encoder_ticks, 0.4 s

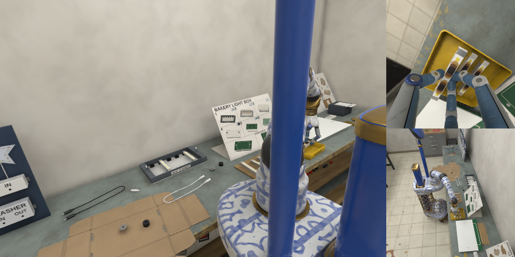R joints 59 57 -11 65 10 59 -74, 318 -538 65, 0 0 -100, 100 6 0, 10, tips 0 -22 147, 10 5 145, -4 5 146. Torso joints 585. Base. Camera -280 452 594, 82 -44 -36, -51 -86 -10
2716,2694,1925,2784,2167,2724,1211,10,0,-22,147,10,5,145,-4,5,146,585,0,0,2048

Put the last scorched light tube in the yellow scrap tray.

2726,2693,1939,2828,2178,2659,1190,0,0,-10,142,8,-1,143,0,-5,142,585,0,0,2048
